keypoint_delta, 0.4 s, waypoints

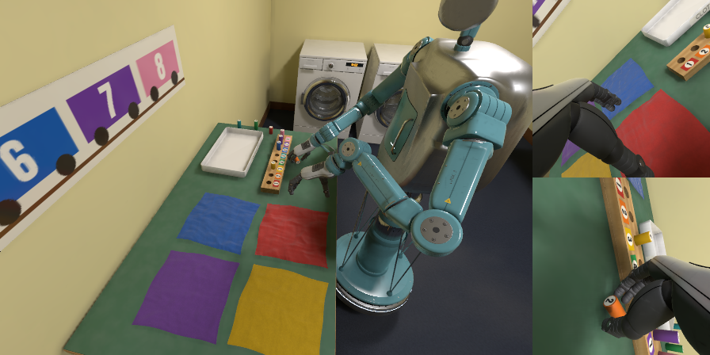R 161 798 1045, -11 91 41, -96 0 -27, 36, tips 15 21 125, 21 72 126, 4 72 126. L 151 625 639, 0 100 0, 98 0 -20, 96, tips 15 12 123, 21 -106 124, 4 -106 125. Base. Camera 818, 0 66 75, 100 -1 0

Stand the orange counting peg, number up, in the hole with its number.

R500502501491501495509500500t500509500i500495500m500494500 L500499500 B500500500
